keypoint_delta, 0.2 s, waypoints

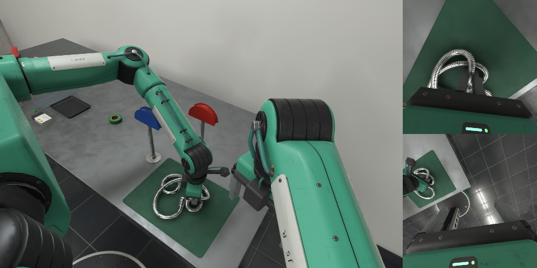R 120 391 224, 0 100 0, 64 0 -77, 110. L 6 717 469, -1 100 0, -10 0 -99, 11. Camera 1590, 3 66 75, 100 -4 0

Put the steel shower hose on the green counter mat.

R500499501500500500500500500 L500500501496500460504500539
